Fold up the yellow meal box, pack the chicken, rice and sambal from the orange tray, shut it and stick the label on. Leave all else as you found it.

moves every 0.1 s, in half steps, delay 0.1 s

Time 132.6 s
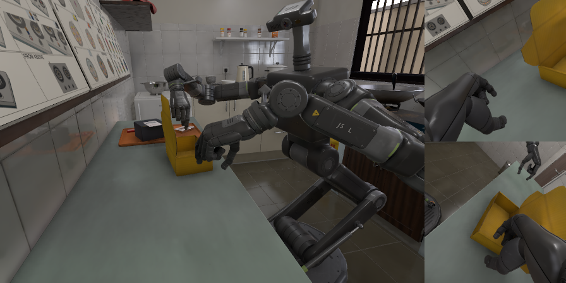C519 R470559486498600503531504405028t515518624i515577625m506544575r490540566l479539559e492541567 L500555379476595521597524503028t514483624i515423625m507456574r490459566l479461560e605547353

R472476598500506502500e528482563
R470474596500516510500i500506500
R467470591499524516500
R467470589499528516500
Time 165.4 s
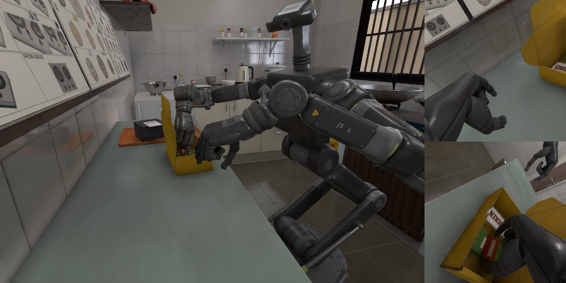C519 R472578459477597492533500406038t515510624i515582625m506544566r490542558l478541553e490544559 L500555379476595521597524503028t514483624i515423625m507456574r490459566l479461560e605547353

R504490503m500500506r500500504l501498503
R505474505r500500502l501499503
R509456508t500506500i500495500r500499504l500500504
R510448510t500505500
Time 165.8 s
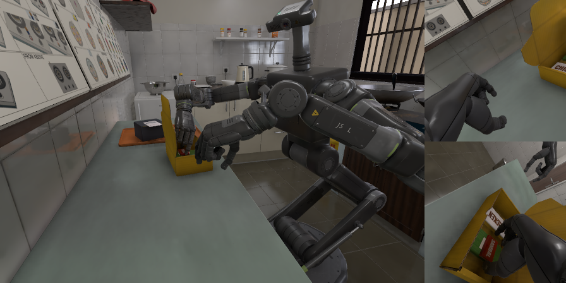C519 R473575459477597492533500406039t515509624i515583625m506544573r490541563l479539557e490543559 L500555379476595521597524503028t514483624i515423625m507456574r490459566l479461560e605547353

R508450512497506495500t500505500i500495500
R504462511492516488500t500499500i500499500
R500472512487524485500t501504500i501495500r500500499l501500499 L491498514502498500500
R499478514485528483500t500501500i500499500r500499500l501500500 L470500537504496499500
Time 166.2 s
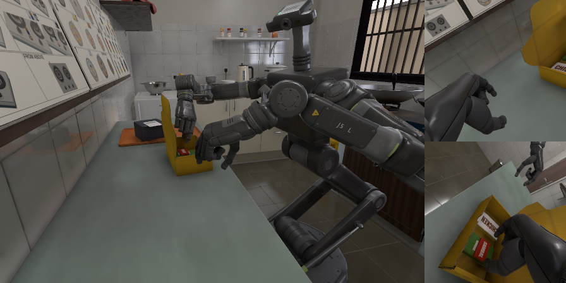C519 R474566461480597490528496404032t515514624i515578625m506544574r490540566l478539560e490540561 L500555379476595521597524503028t514483624i515423625m507456574r490459566l479461560e605547353

R499478516483530482500t500502500i500497500r500500499e511500535 L453500558507494497500
R499478516483530482500t500501500i500501500r500500501 L443500568507492495500
R499478516483530482500 L440500571507490495500
R499480516485528483500 L438500573509490496500
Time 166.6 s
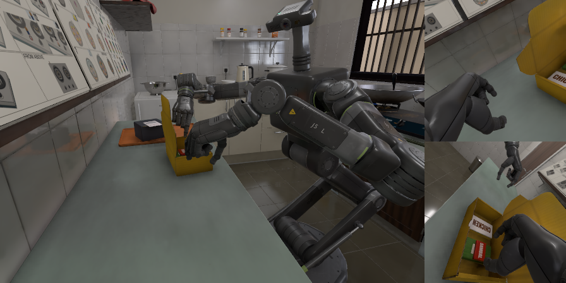C519 R474562463489598483506483402029t515516624i515576625m506544574r490540566l479539560e492540567 L491556389477594524597522508028t514483624i515423625m507456574r490459566l479461560e592553355

R496486520485528485500 L445500570509492498500
R494492521482530488500 L458500565504494499500
R491500525482532490500r500500499 L474498558502496498500
R487506526483532494500 L487498552
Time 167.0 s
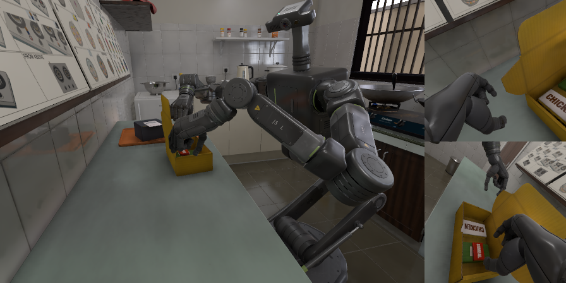C519 R473559466495596473483472405029t515517624i515577625m506544574r490540567l479539560e495542575 L480556403478593528597519515028t514483624i515423625m507456574r490459566l479461560e575557362

R487512522484528497500 L496498538
R490514516488520498500 L500498518
R496516509494512499500 L511498506500500502500
R499518504 L527498510499500504500
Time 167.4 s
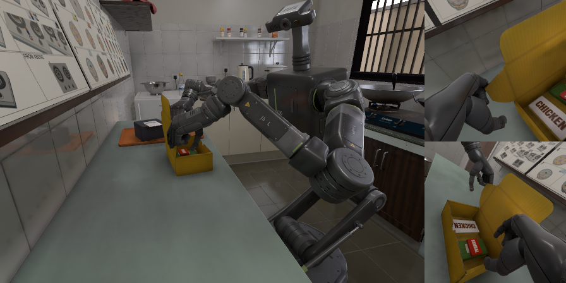C519 R470562470492593464464463414029t515517624i515577625m506544574r490540566l479539560e500545582 L478556411478593528597518515028t514483624i515423625m507456574r490459566l479461560e569558364

R502516500 L539500518496498509500
L543502527495494515500
R502504500500500500500 L540506535494494519500
L530508541496494522500
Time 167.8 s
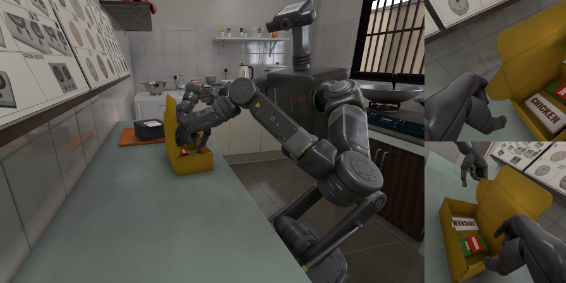C519 R470564471491593463462463415027t516518624i515577625m506544574r490540566l479539560e501546583 L484557414471592525595525517029t514483624i515422625m507456574r490459566l479461560e574560363

Rt499498501 L521508547494494521500m499500500
L512506551494494521500i501502500
L504506552494496521500
Rt499497500 L494506548496496522500
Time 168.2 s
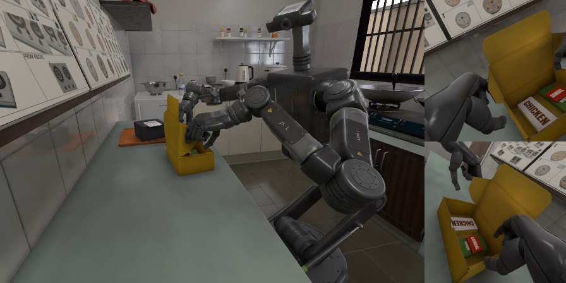C519 R470564471492593463462463415027t515518624i515577625m506544574r490540566l479539560e501546583 L488558422456588520589540520029t514483624i514423625m506456574r490459566l479461560e576566365

Rt499497500 L493504533493490523500i501502500
L497502514489482524500
Rt499496500 L501502496485474523500e497530524
L502502488485472523500
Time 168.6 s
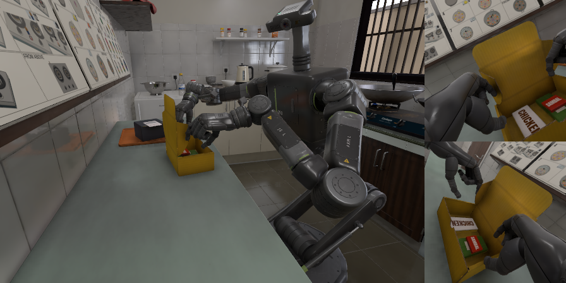C519 R470564471492593463462463415027t516518624i515577625m506544574r490540566l479539560e501546583 L487559428441580512580555524028t515484624i515424625m506456574r490459566l479461560e573574371

L502504488487474524500i500499500
L502508492490478518500
Rt498496501 L501512496493486513500
L500518498
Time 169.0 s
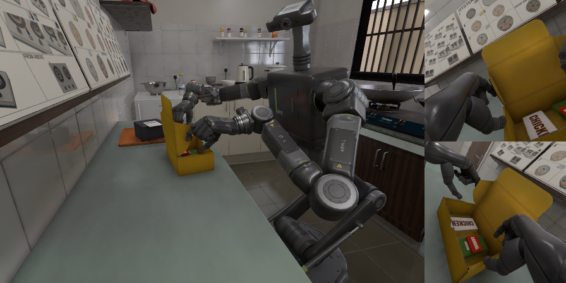C519 R470564471492593463462463415027t515518624i515577625m506544574r490540566l479539560e501546583 L487559426429570493565569532028t515484624i516424625m506456574r490459566l479461560e574580376

L500518498498498502500
Rt498495501 Li499499500
Rt499495500
Lt500504501
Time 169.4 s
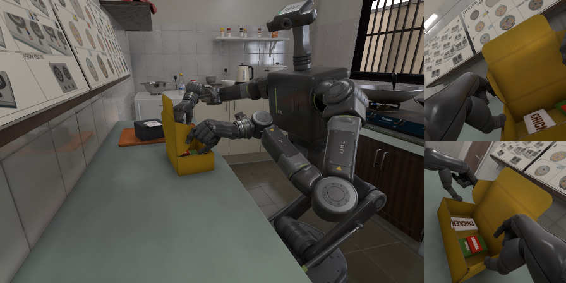C519 R470564471491592463462463415027t515518625i515577625m506544574r490540566l479539560e501546583 L487562425427568490562571533025t515480624i515423625m506456574r490459566l479461560e575582378

Lt500505501
Lt499506501
Rt499494500 Lt499507501
Lt499508501
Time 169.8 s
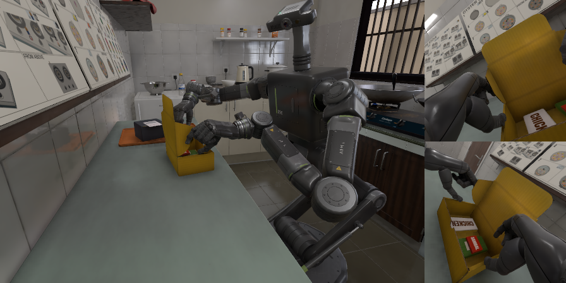C519 R470564471491592463462463415028t515517624i515577625m506544574r490540566l479539560e501546583 L487562425427568490562571533025t516479624i515423625m506456574r490459566l479461560e575582378

Lt499509501i501501501
L500504500
R498498512498504498500 Lt498510500
R493486535497514493500 Lt498511500i500501500
R486474556496522489500t500496501
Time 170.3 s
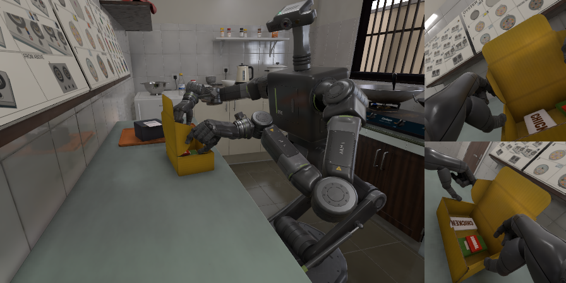C519 R469564472492592463460463416031t514514624i515577625m506544574r490540566l479539560e501546584 L486562425427568490562571533025t516480624i515423626m506456574r490459566l479461560e575582378

R481468563497526487500t501503500 Lt498512500
R471476563499528484500
R461482561502530480500t501504500e517474526 Lt498512500i499500499
R451486549504532478500 Lt498513501
